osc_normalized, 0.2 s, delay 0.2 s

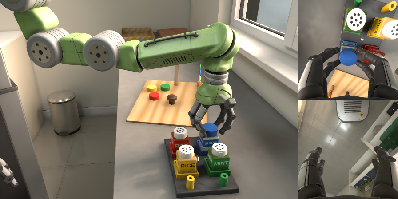R 383 -68 137, 0 0 -100, 0 100 0, 126, tips 18 -74 147, 18 74 147, -18 74 147, -18 -74 147. L 505 505 97, -1 0 -100, -43 -90 0, 41, tips 19 28 147, 18 -28 147, -18 -28 147, -18 28 146. Base. Camera 869 -15 508, -69 56 -46, 64 77 -2

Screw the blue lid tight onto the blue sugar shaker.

[0.000, 0.000, 0.000, 0.000, 0.000, 0.000, -1.00, 0.000, 0.000, 0.000, 0.000, 0.000, 0.000, 0.000, 0.000, 0.000, 0.000, 0.000, 0.000, -0.003, -0.005, 0.005, -0.004, 0.003, 0.630, 0.36, 0.000, 0.000, 0.000, 0.000, 0.000, 0.000, 0.000, 0.000, 0.000, 0.000, 0.000, 0.000, 0.000, 0.000, 0.000]
